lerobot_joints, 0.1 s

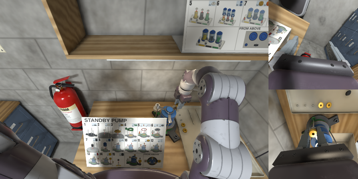R joints 11 23 23 81 1 53 -111, 494 -267 187, 1 1 -100, -98 -17 -1, 26. L joints 69 -11 25 134 0 32 -52, 137 387 178, 0 -1 -100, -30 95 -1, 94. Torso joints 768. Base. Camera 24 2 769, 72 1 -69, 1 -100 0
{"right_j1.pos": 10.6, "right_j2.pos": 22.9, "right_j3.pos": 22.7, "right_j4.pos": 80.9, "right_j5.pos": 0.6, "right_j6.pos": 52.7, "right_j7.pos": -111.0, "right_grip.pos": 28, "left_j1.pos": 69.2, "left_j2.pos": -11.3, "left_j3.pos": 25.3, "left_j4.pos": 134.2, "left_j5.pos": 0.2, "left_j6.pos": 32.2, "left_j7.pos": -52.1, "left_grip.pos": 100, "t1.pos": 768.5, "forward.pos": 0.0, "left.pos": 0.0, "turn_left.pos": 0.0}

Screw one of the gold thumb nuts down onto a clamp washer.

{"right_j1.pos": 10.7, "right_j2.pos": 22.9, "right_j3.pos": 22.7, "right_j4.pos": 81.0, "right_j5.pos": 0.8, "right_j6.pos": 52.6, "right_j7.pos": -85.2, "right_grip.pos": 0, "left_j1.pos": 69.2, "left_j2.pos": -11.4, "left_j3.pos": 25.3, "left_j4.pos": 134.2, "left_j5.pos": 0.2, "left_j6.pos": 32.2, "left_j7.pos": -52.1, "left_grip.pos": 100, "t1.pos": 768.5, "forward.pos": -0.1, "left.pos": 0.1, "turn_left.pos": 0.0}
